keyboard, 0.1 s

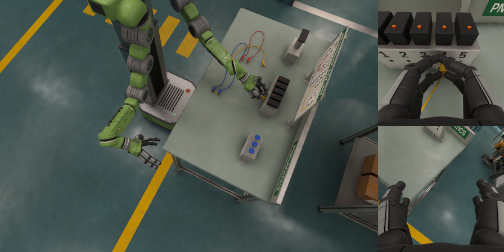R -172 1228 274, 83 53 -15, 10 -43 -90, 126, tips 18 -74 147, 18 74 147, -18 74 147, -18 -74 147. L 420 1291 630, 74 55 -38, -46 1 -89, 0, tips 18 2 146, 18 -6 148, -18 -4 146, -18 14 146. Base. Camera 1361, -1 95 32, 100 1 0

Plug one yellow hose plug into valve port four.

L> a2 f1 w1
